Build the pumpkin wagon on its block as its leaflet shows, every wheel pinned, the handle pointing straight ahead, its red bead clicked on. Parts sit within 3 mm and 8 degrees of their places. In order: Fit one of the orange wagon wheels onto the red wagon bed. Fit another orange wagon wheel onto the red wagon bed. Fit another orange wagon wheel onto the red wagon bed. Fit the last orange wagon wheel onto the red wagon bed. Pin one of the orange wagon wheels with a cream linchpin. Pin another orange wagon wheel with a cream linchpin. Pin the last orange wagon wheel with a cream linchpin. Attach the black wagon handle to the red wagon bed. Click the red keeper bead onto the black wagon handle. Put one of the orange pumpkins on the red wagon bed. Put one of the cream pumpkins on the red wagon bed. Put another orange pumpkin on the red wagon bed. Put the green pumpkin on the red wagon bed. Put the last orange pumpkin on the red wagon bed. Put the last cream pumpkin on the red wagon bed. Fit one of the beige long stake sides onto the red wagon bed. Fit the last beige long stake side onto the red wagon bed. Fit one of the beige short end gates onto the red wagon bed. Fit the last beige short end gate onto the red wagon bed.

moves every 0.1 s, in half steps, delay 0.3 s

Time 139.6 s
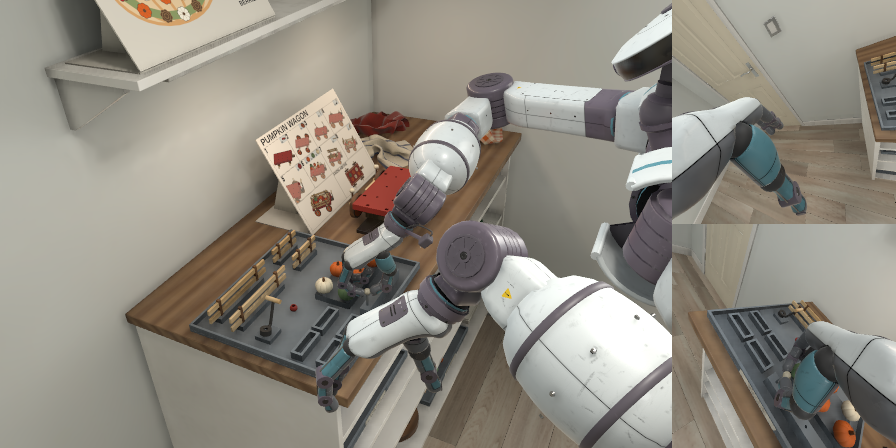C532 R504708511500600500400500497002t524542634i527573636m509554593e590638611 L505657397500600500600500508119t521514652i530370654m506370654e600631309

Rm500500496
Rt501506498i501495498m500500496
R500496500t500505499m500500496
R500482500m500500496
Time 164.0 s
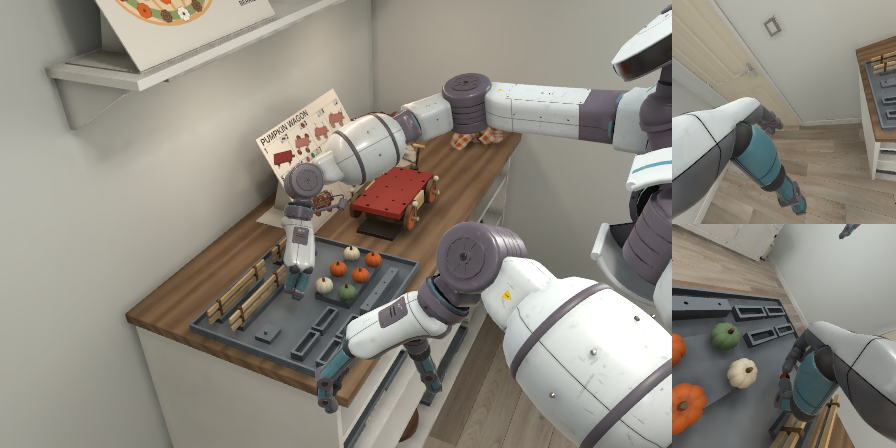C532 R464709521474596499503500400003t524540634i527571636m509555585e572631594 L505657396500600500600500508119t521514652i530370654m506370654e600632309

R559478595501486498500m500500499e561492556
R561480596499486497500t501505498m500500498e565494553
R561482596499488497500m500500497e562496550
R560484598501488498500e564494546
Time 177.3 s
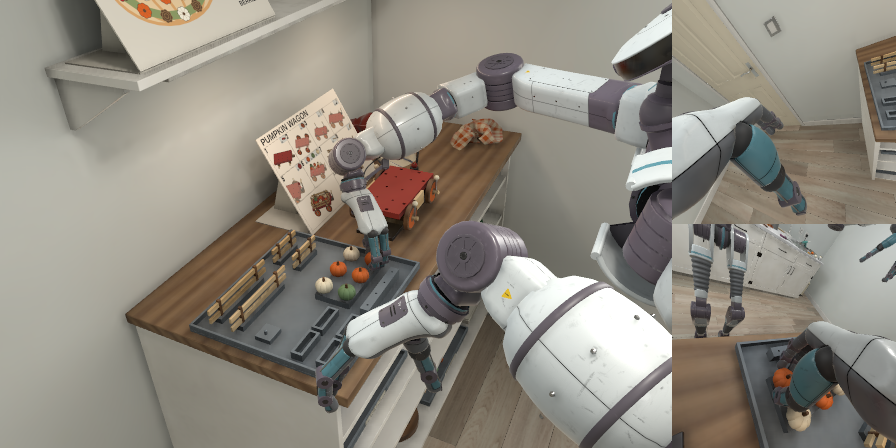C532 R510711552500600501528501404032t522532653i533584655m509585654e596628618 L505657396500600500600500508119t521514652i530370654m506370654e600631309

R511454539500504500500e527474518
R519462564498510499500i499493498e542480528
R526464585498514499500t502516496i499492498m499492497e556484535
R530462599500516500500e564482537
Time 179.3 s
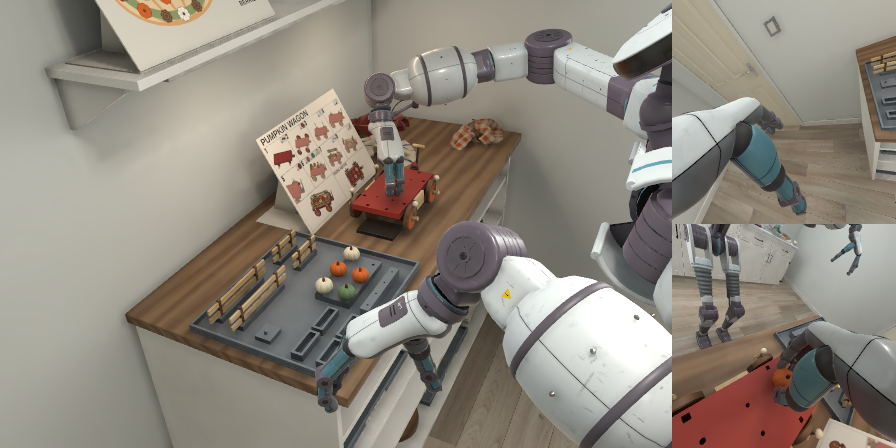C532 R526691604500600501503501400032t522532653i533583655m509584654e629619634 L505657397500600500600500508119t521514652i530370654m506370654e600631309

R504512497
R502510501
R500508500e500498500
R500508500e500498500
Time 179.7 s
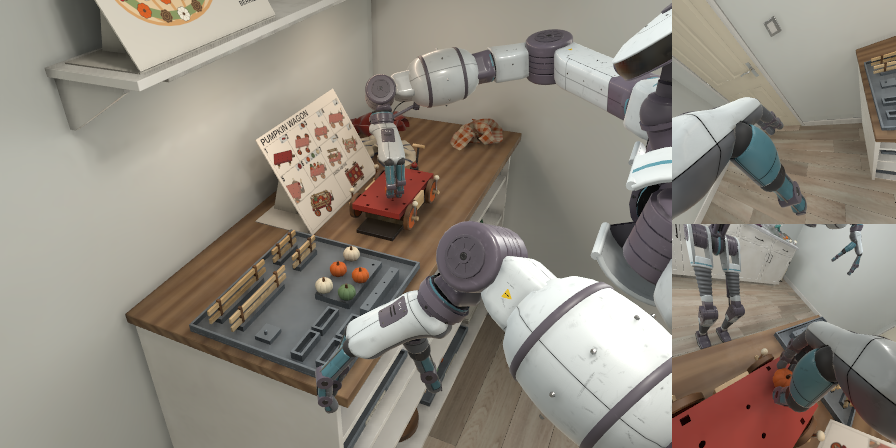C532 R526692603500600501503501400032t522532653i533583655m509584654e630620634 L505657396500600500600500508119t521514652i530370654m506370654e600631309

Re500500500
hold
hold
R500508500t500509498i500496499m500496499
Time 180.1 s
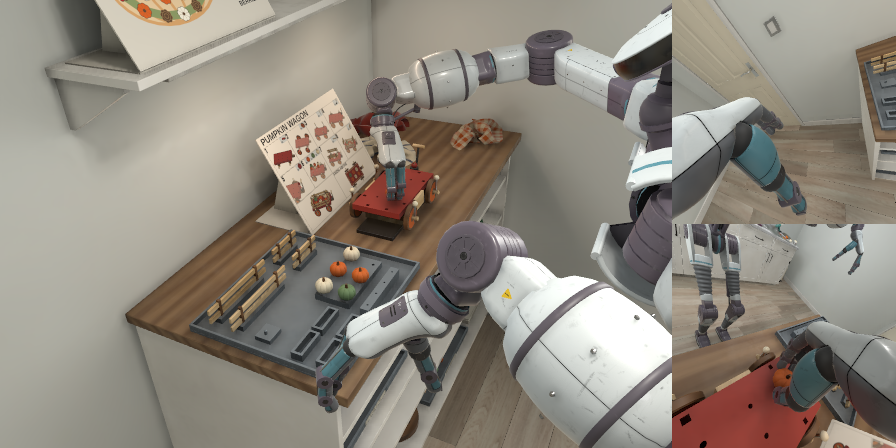C532 R526694603499600501503501400032t522532653i533583655m509584654e630620635 L505657396500600500600500508119t521514652i530370654m506370654e600632309

R500514500t499500500i500499500m500499500
Rt500499500i500501500m500501500
hold
Rt501500500i500501500m500501500
Rt500499500i500501500m500501500
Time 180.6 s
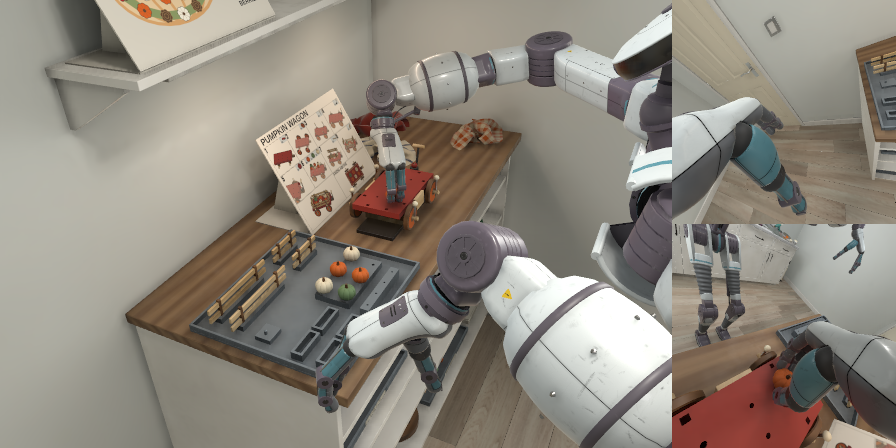C532 R526695603499600501503501400034t521530653i534584655m509585655e630621635 L505657396500600500600500508119t521514652i530370654m506370654e600631309

Rt500495500i499506500m500505500
R500498500t500493500i500508500m500507500
R500484500t500495500i500506500m500505500
R499466497t499500500i501500500m500499500e500482500
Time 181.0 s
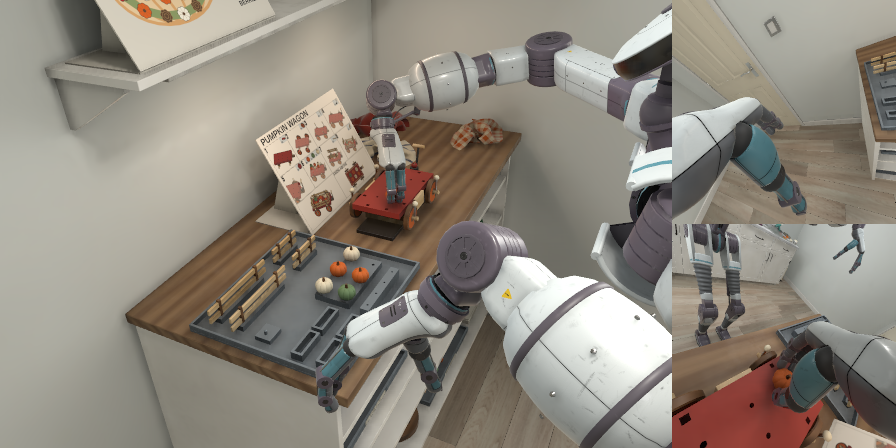C532 R526695603499600501503501400037t522529653i534586655m509587655e630621635 L505657396500600500600500508119t521514652i530370654m506370654e600631309

R494456490t500499500i500501500m500501500e496476498
R487456482500498500500t500499500e485478495
R473472464500494500500e470488489
R458488447500490500500e445496481
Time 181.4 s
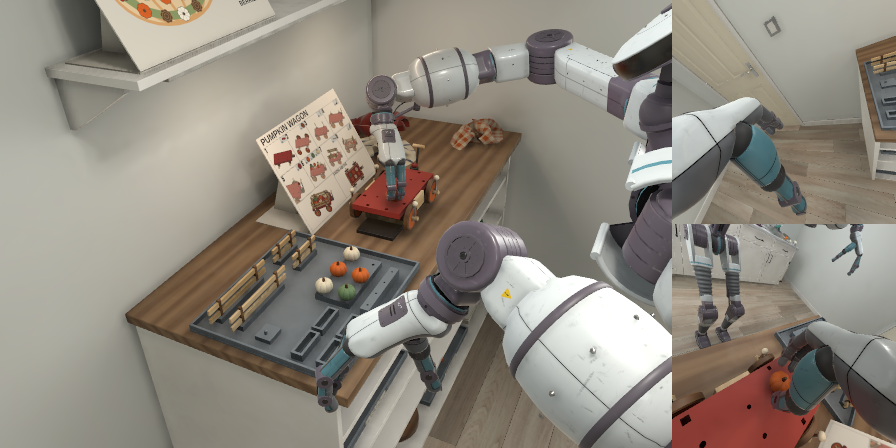C532 R526691603499600501503501400047t521524653i534592655m509591655e630619635 L505657397500600500600500508119t521514652i530370654m506370654e600632309

R446508430499488497500e429504473
R440518420498486499500e416508466
R437526416500484500500e414512461
R437528416500484500500e413518455
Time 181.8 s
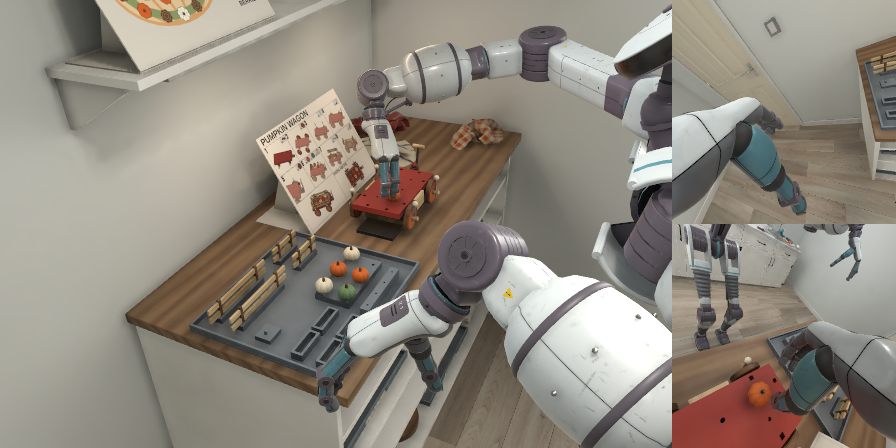C532 R520686594499600501508501400050t521523653i534593655m509593655e624617632 L505657396500600500600500508119t521514652i530370654m506370654e600631309

R437530416500486500500e417516451
R441532418500486500500e419518447
R445530427502486501500e427518449
R454530436500490500500e436522454
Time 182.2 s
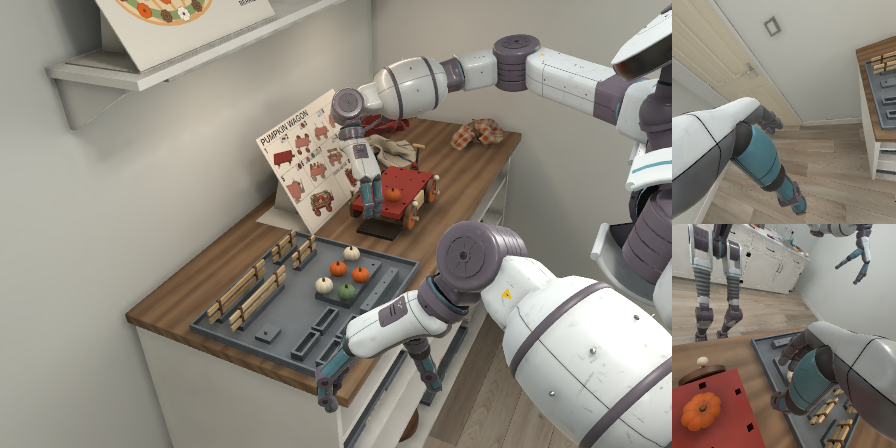C532 R507691577501600500519500402050t521523653i534593655m509593655e606619624 L505657396500600500600500508119t521514652i530370654m506370654e600632309

R466526456500494500500e461516467
R480520474e477510479
R492514489
hold
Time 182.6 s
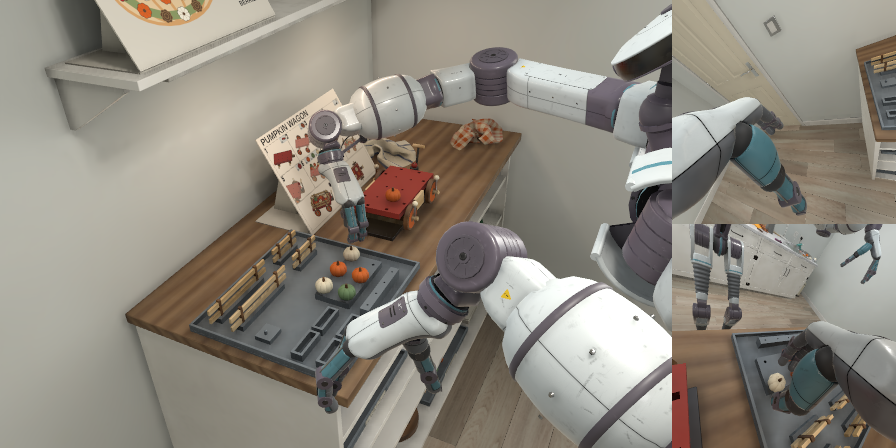C532 R496698562502600500527500404050t521523653i534593655m509593655e590623613 L505657396500600500600500508119t521514652i530370654m506370654e600632309

hold
hold
R504512497499500502500t500502500i500498500m500498500
R509526496t500504499m500498499
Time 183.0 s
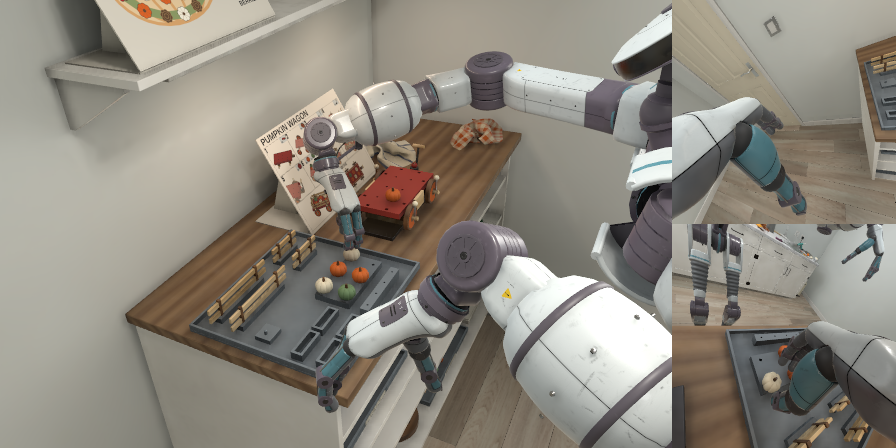C532 R494700560501600500528500404050t521523653i534593655m509593655e587625610 L505657397500600500600500508119t521514652i530370654m506370654e600631309

R511540497t500501500m500498500
R508542497t500501500i500498500m500498500
R505538498t500503500i500495499m500496500e500514500
R503528499t500504500i500494500m500495500
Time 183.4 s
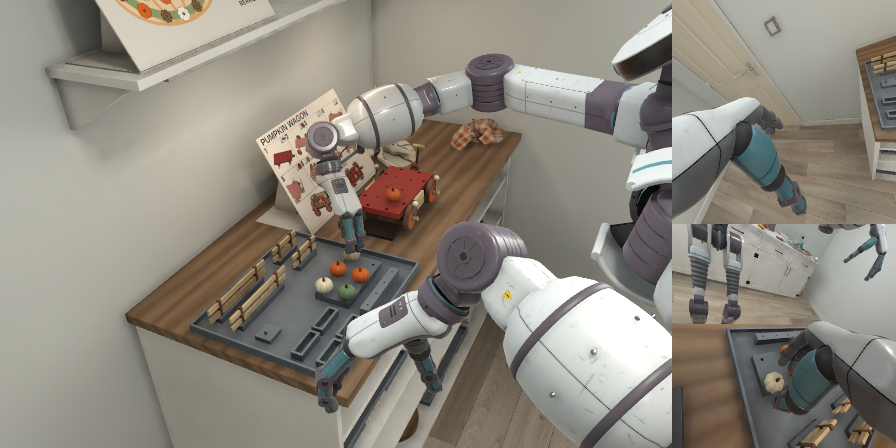C532 R495703559500600500528500404046t522526653i534591655m509592654e588626611 L505657396500600500600500508119t521514652i530370654m506370654e600631309

R500514500t500504500i500495500m500495500
Rt500503500i500496500m500495500
R500500500t500504500i500495500m500495500
Rt499500500i500499500m501500500
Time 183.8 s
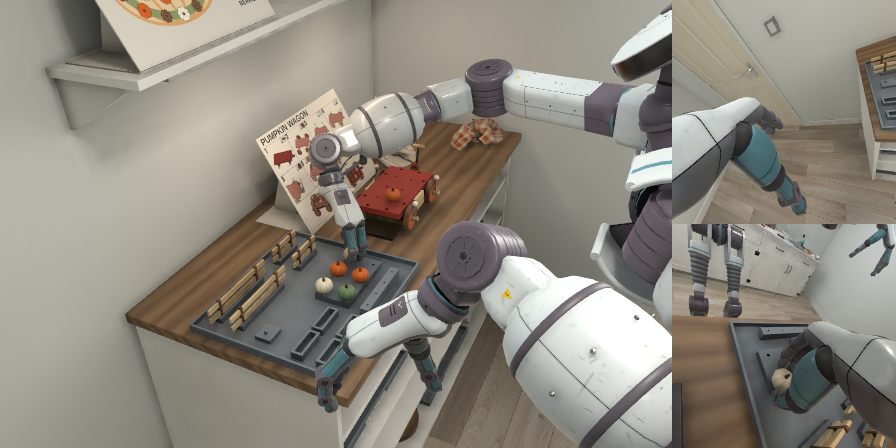C532 R496711559500600500528500404038t522528653i534586655m509587654e588630611 L505657396500600500600500508119t521514652i530370654m506370654e600632309

Rt500506499i500498499m500498499
Rt501513497i499495498m500495497
Rt502518496i499492498m499492497
hold
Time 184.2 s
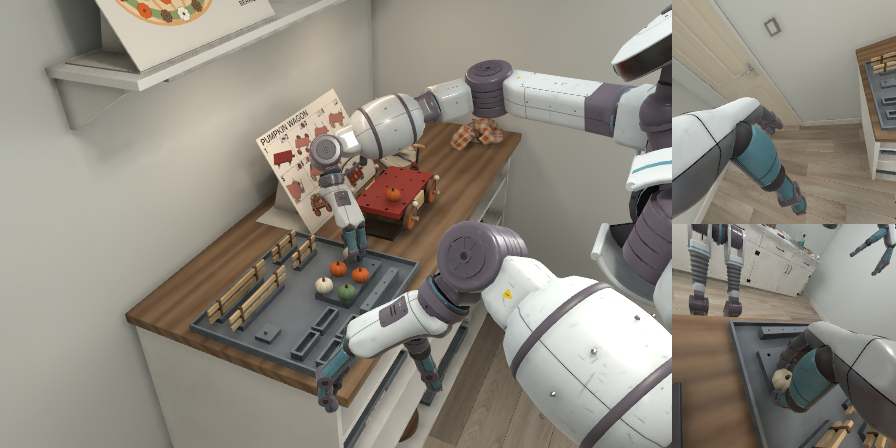C532 R496711559500600500528500404035t521529653i534584655m509585655e588630611 L505657396500600500600500508119t521514652i530370654m506370654e600632309

R500496500i499492498m500492497
R500482500
R500466500m500491498
R504454502
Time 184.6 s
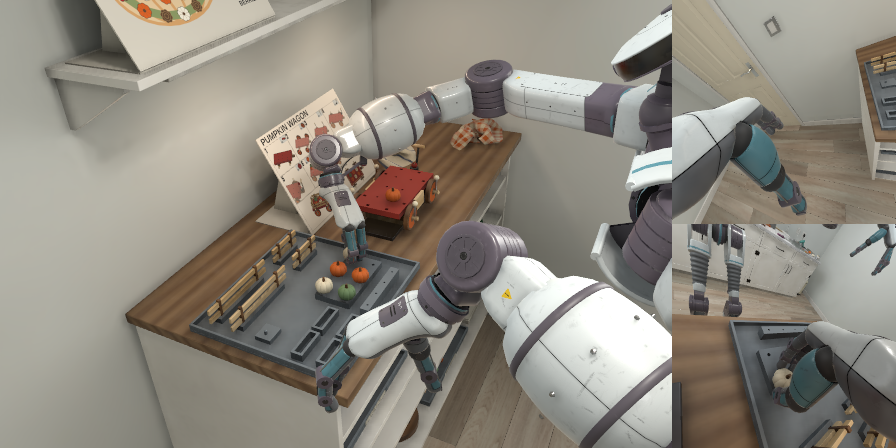C532 R496711559500600500528500404032t522531653i534583654m508584654e588630611 L505657396500600500600500508119t521514652i530370654m506370654e600632309

R512450506e516470513
R531452518500498500500e530466524
R550454530500496500500e549466536
R565460544500492500500e557478543
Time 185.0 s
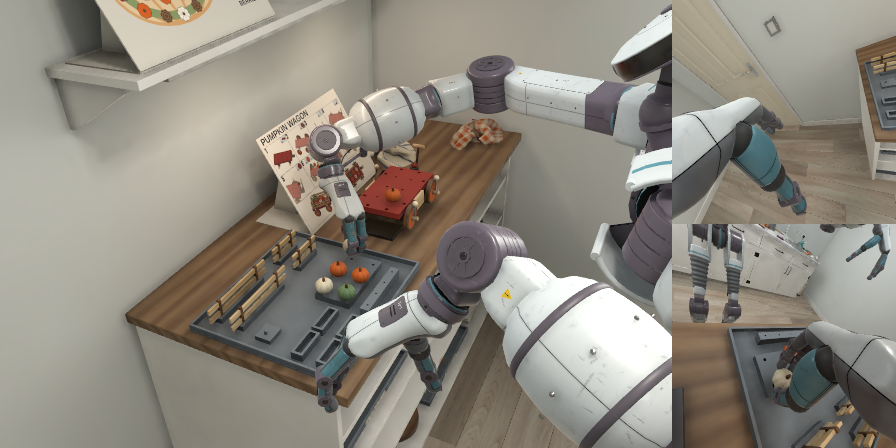C532 R497703559500600500528500404032t522531653i534583654m509584654e589628612 L505657396500600500600500508119t521514652i530370654m506370654e600632309

R571454559498488499500e563478543
R572456570498488499500e570476543
R567458575498488499500e564480537
R562462581499488497500e561482531
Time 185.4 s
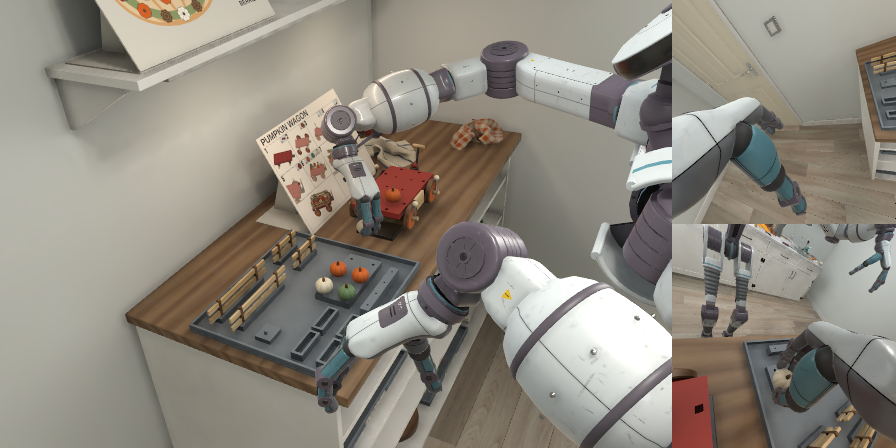C532 R508694566499600501532501405032t522531653i534583654m509583655e598621619 L505657396500600500600500508119t521514652i530370654m506370654e600631309

R558468584499488497500e558486527
R550466591501488498500e553484523
R546474595501488498500e545488518
R539478599501488498500e531492514
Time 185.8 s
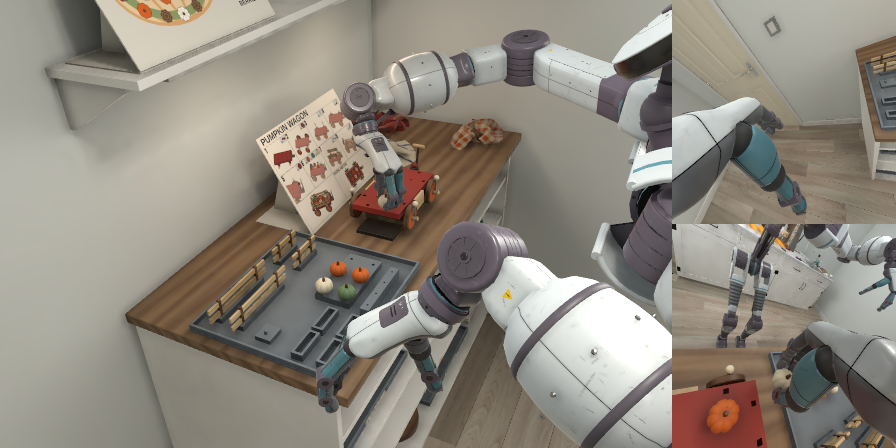C532 R522686582499600499540500408032t522531653i534583654m509583655e612617627 L505657396500600500600500508119t521514652i530370654m506370654e600632309

R532486600501488498500e524498510
R525500591501490498500e517500506
R516514578501492498500e505506503
R508532554e500510500
